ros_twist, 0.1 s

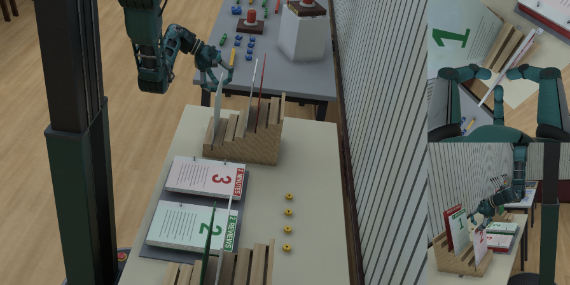R 252 392 989, 46 1 -89, -89 -1 -46, 30, tips 0 -23 137, 21 12 136, -20 12 136. Base. Camera 445 -1264 1900, -10 82 -57, 99 16 6

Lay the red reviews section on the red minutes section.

twist: {linear: {x: 0.018, y: -0.002, z: -0.008}, angular: {x: 0.00, y: 0.00, z: 0.00}}
gripper: {position: 0.031}
thumb: {thumb_x: 0.000, thumb_y: 0.000, thumb_z: 0.000}
index: {index_x: 0.000, index_y: 0.000, index_z: 0.000}
middle: {middle_x: 0.000, middle_y: 0.000, middle_z: 0.000}
cmd_vel: {linear: {x: 0.000, y: 0.000}, angular: {z: 0.00}}
